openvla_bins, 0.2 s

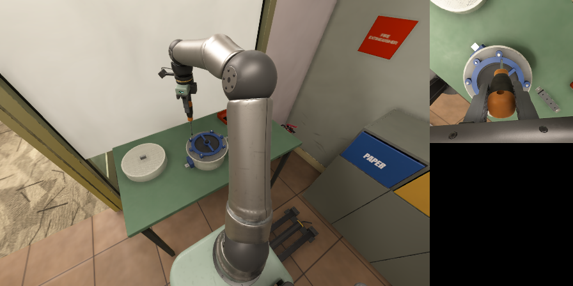R -119 -159 705, 0 68 73, 12 -72 68, 31. Base. Camera 723, 0 -68 -73

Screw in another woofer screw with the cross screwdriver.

123 131 128 128 70 65 50 128 128 128
